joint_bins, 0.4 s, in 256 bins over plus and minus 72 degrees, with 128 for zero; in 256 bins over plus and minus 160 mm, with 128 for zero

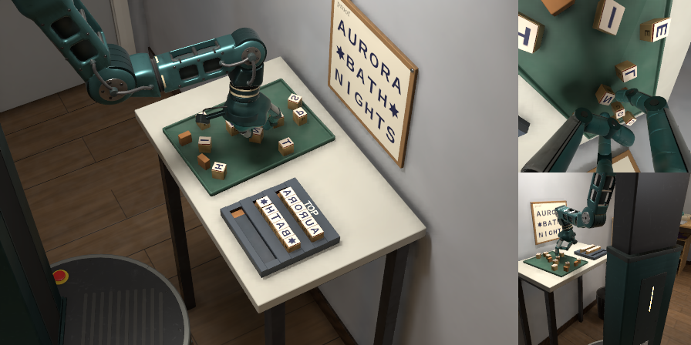R joints -12 13 83 -15 -105 -59, 455 103 52, 14 36 -92, 34 86 39, 39, tips 0 30 106, 24 14 153, -23 13 153. Torso joints 791. Base. Camera 391 -1190 1357, 4 67 -74, 100 -8 -2

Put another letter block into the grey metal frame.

128 128 123 128 132 130 67 128 128 128 128 128 128 128 128 128 128 128 128 128
